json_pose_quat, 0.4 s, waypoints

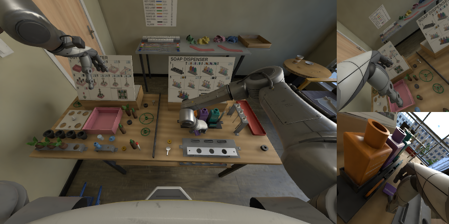R 520 -195 14, 0 0 -100, 21 -98 0, 27, tips 15 20 122, 17 81 123, 7 47 80, -11 44 71. L 538 286 425, 0 0 -100, -100 0 0, 104, tips 9 10 133, 25 -112 135, 6 -113 135, -11 -113 131. Base. Head 0 50. Camera 133 2 687, 64 0 -77, 0 -100 0
{"right": {"position": [0.520, -0.195, 0.014], "rotation": [0.002, -0.994, -0.107, 0.002], "gripper": 0.027, "thumb": [0.015, 0.020, 0.122], "index": [0.017, 0.081, 0.123], "middle": [0.007, 0.047, 0.080], "ring": [-0.011, 0.044, 0.071]}, "left": {"position": [0.538, 0.286, 0.425], "rotation": [0.001, 0.707, -0.707, 0.000], "gripper": 0.104, "thumb": [0.009, 0.010, 0.133], "index": [0.025, -0.112, 0.135], "middle": [0.006, -0.113, 0.135], "ring": [-0.011, -0.113, 0.131]}, "base": [0.000, 0.000, 0.000], "head": [0.001, 0.874]}

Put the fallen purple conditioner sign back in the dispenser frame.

{"right": {"position": [0.520, -0.196, 0.003], "rotation": [-0.002, -0.995, -0.103, 0.000], "index": [0.017, 0.080, 0.123], "middle": [0.007, 0.047, 0.081]}, "base": [0.000, 0.001, 0.000], "head": [0.002, 0.873]}
